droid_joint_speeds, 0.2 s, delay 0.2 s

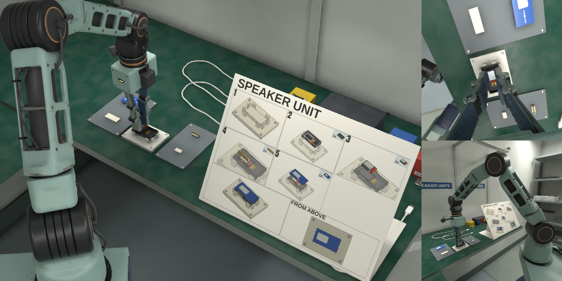R joints -10 30 -32 101 19 55 100, 505 -121 51, 0 0 -100, 77 -64 0, 15. Torso joints 234. Base. Camera -817 -243 1179, 74 -3 -67, -6 -100 -2

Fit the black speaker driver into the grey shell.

[0.00, 0.02, 0.00, 0.00, 0.01, -0.02, 0.01, 0.92, 0.000, 0.000, 0.000, 0.00]
